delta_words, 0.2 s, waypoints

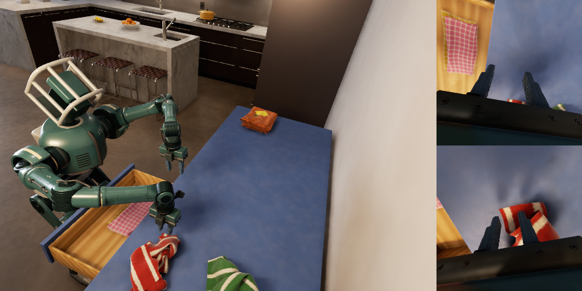R -125 876 645, -1 100 1, 93 1 -37, 31. L -116 761 874, 8 100 -2, 93 -8 -36, 50. Base. Camera 1761, 6 57 82, 100 -10 0

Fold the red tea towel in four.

R left 1 down 15 tipright 1 L right 0 B500500500
